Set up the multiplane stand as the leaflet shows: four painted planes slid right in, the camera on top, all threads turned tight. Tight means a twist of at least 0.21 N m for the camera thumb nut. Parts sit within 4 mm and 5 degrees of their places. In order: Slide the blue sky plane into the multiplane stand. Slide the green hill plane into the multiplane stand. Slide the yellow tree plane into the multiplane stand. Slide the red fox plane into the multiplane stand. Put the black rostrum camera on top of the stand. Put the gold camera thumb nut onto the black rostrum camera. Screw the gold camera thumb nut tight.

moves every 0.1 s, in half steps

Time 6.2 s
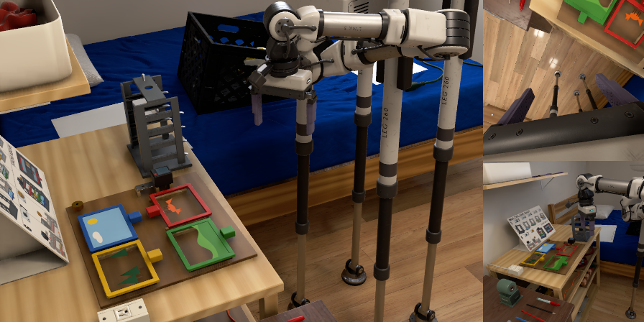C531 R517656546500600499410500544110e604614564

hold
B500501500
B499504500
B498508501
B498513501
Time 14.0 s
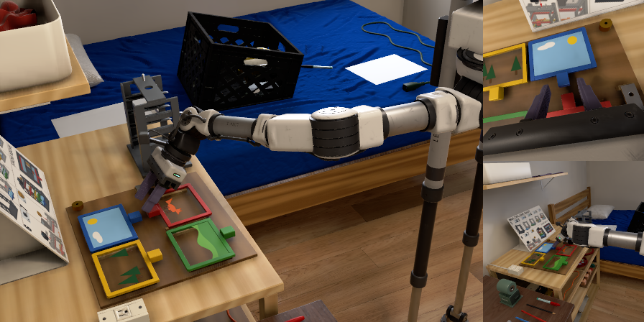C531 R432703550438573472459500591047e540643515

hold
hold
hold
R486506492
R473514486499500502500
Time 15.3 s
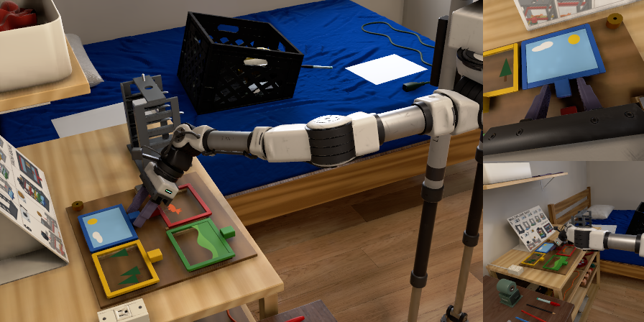C531 R426712547437572472459499591047e539649518

R500500500500500500460
R500500500500500500460
hold
R501500498500500500466
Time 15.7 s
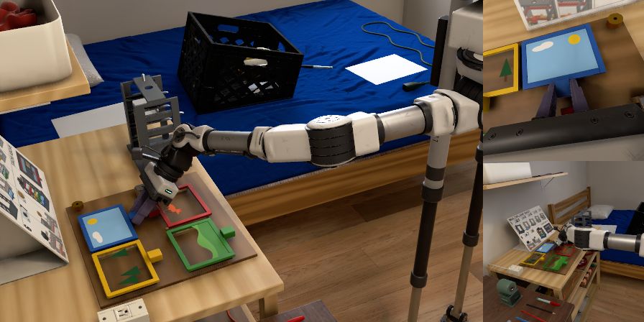C531 R426712547437572472459500591023e539649518

R500500500
hold
hold
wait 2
R500482500
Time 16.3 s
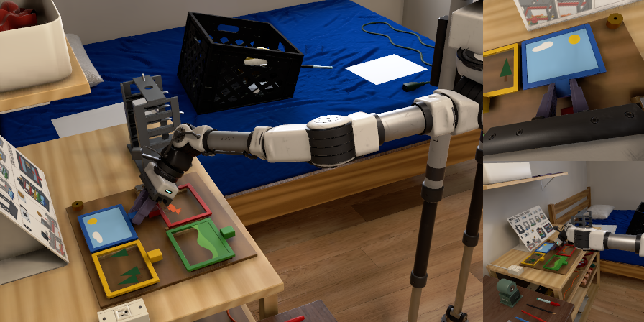C531 R426711547437572472459500591023e539649518

R502462501
R516446508500498500500
R533446519
R557450537500496500500
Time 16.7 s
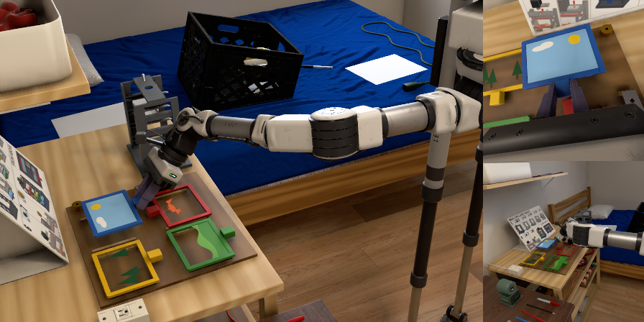C531 R431701550437572472458499591023e540644516

R575458550
R586466561500496500500e509460486
R589478564e507464494
R589488569500498500500
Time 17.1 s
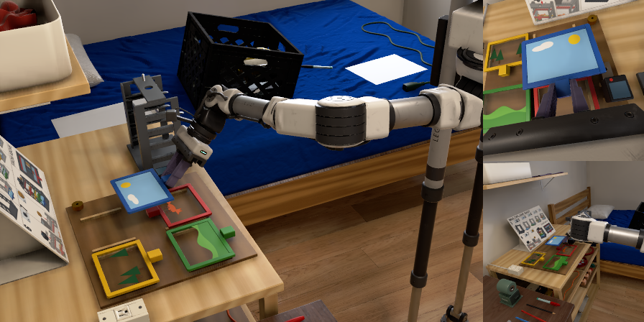C531 R449695562438572470456499590023e543636512

R591494569500498500500
R591498571
R589502570498498499500
R588504572
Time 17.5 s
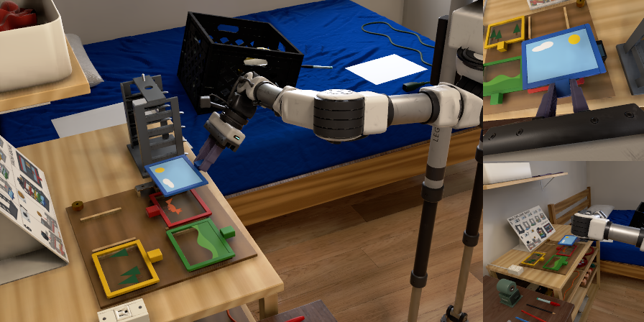C531 R468695577438572469455500589023e542633514

R587506574
R586508578e484498543
R582510581500502500500e482500553
R575512584
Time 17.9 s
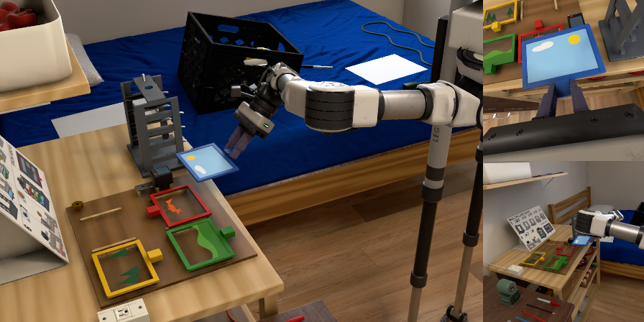C531 R486697593438572470456500590023e539633523

R566514590
R553514597500502500500
R537516604500504500500
R510520607500504500500
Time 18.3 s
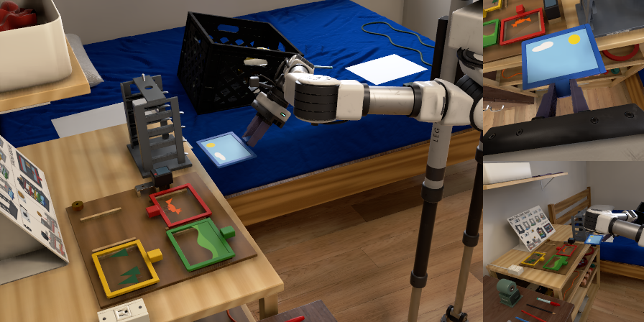C531 R496701613438573471457500590023e534637540

R485520606498506499500
R463520602
R448520596500506500500
R441518587502506501500
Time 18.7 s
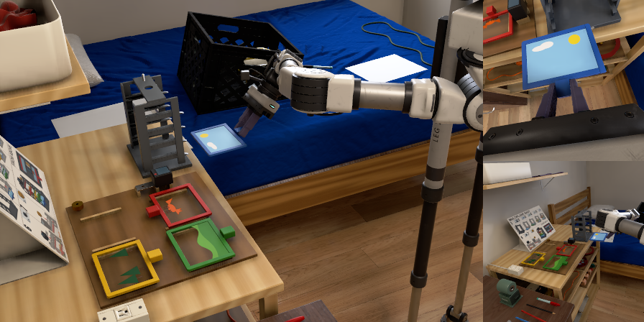C531 R487705635438573472460501592023e534642561

R443516577502506501500
R456512558
R470508538
R483502517499502502500
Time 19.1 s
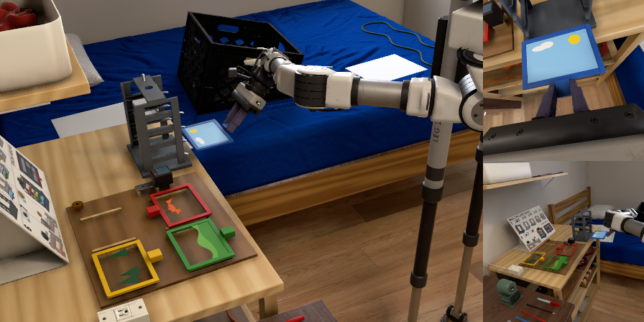C531 R479707646437573474462500592023e537646574

hold
hold
R500498500
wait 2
R499500502
hold
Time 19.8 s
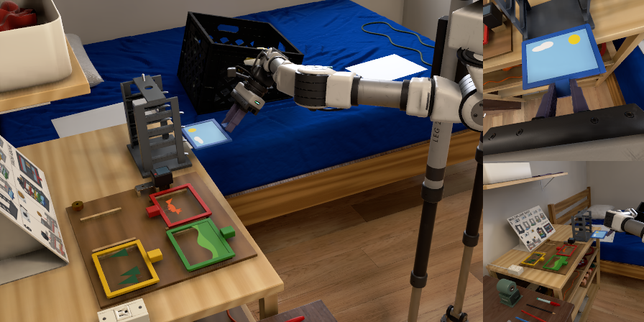C531 R479707646437573474462500593023e537646575

hold
hold
R498498499
R494498498
R491498495
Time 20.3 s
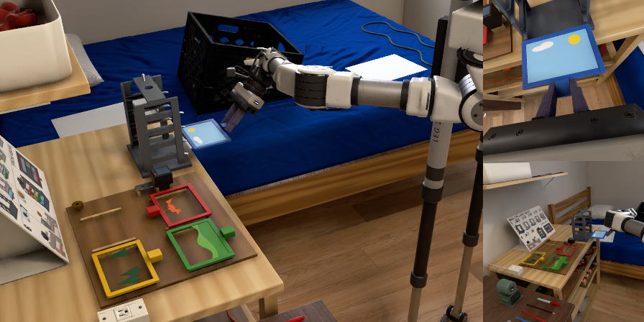C531 R478707646437573474462501593023e537646575

R490500494
R490500494
R489500496
R489498496
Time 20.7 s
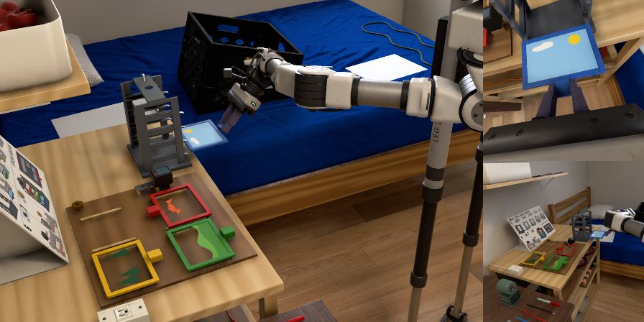C531 R476707645437573474462500593023e537646574

R490498494
R490498494
R490500494
R489500496
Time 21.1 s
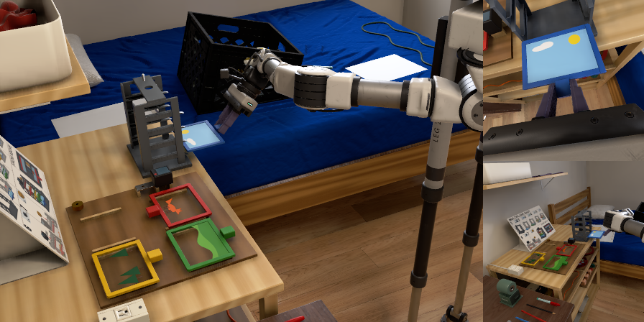C531 R474707644437573474462500593023e537646574

R489500496
R489500496
R489500496
R489500496
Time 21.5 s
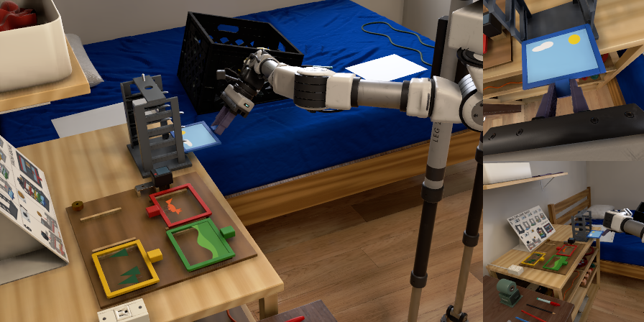C531 R471707643437573474462500593023e536647574

R491500496
R491498495
R490498494
R490500494
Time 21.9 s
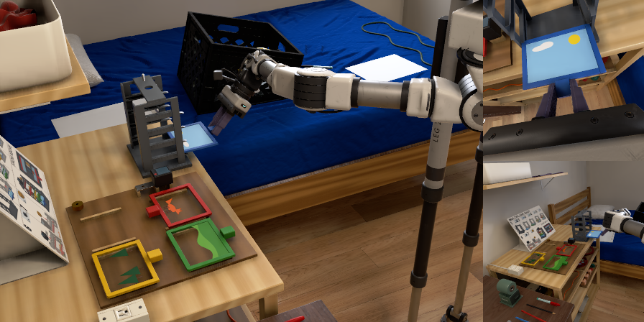C531 R469707642437573474463500593023e536647573

R489500496
R490500494
R491500495500500500500
R491500495
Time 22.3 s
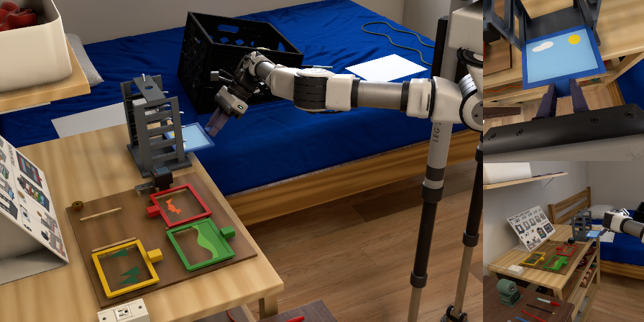C531 R467707641436573475463500593023e536647573

R491500496
R493500497
hold
hold
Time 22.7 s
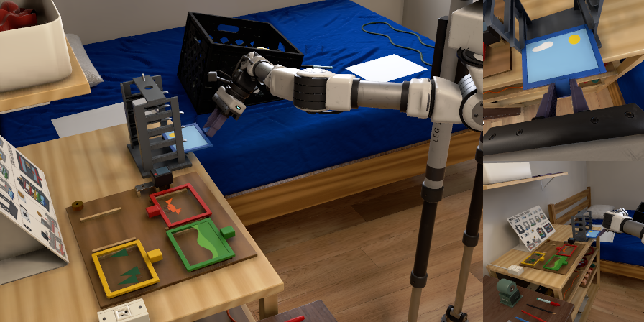C531 R466707640436573475463500593023e536647573

R485500494
R469500486
R456500481
R448500478
